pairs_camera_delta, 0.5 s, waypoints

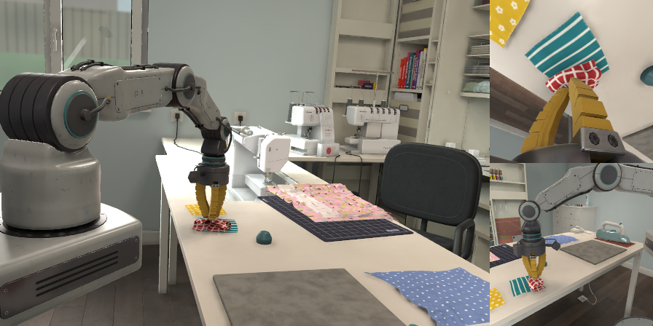R -93 148 1227, -6 98 18, 96 11 -26, 1. Camera 412, 6 -98 -18

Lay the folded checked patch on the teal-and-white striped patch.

position x=-2 y=+23 z=+18 rotation rx=+0.5 ry=-0.2 rz=-0.5 grip=+1
